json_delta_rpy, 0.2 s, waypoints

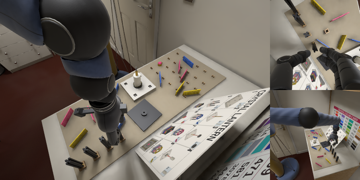R 771 -596 1040, -6 3 -100, -64 77 6, 27, tips 0 -25 177, 15 24 178, -15 24 178. Base. Camera 952 -676 1472, -41 45 -79, 80 60 -7

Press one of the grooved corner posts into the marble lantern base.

{"arm": {"position": {"x": -1.0, "y": 1.2, "z": -24.8}, "rotation": {"roll": 0.1, "pitch": 0.0, "yaw": 1.0}, "thumb": {"thumb_x": 0.0, "thumb_y": -0.4, "thumb_z": 0.3}, "index": {"index_x": 0.0, "index_y": 0.5, "index_z": 0.3}, "middle": {"middle_x": 0.0, "middle_y": 0.4, "middle_z": 0.6}}, "base": {"forward": 0.0, "left": 0.1, "turn_left": 0.0}}
